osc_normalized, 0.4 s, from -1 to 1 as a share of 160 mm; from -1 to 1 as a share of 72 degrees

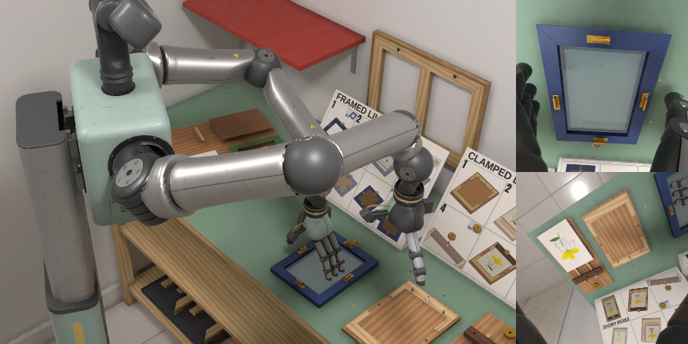R 580 -295 323, -1 1 -100, -2 100 1, 126, tips 0 -103 125, 23 101 129, 0 101 129, -23 101 129. L 485 -20 81, -2 -2 -100, -46 89 -1, 126, tips 0 81 142, 23 -80 143, 0 -80 143, -23 -81 143. Base. Camera -1 -1373 1443, 20 77 -61, 97 -25 -1

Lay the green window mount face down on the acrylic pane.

[0.000, 0.000, 0.000, 0.000, 0.000, 0.000, -1.00, 0.000, 0.000, 0.000, 0.000, 0.000, 0.000, 0.000, 0.000, 0.000, 0.000, 0.000, 0.000, 0.000, 0.009, 0.017, 0.001, -0.015, -0.012, -1.00, 0.000, -0.024, 0.018, 0.000, 0.021, 0.016, 0.000, 0.029, 0.011, 0.000, 0.037, 0.018, 0.000, 0.000, 0.000]
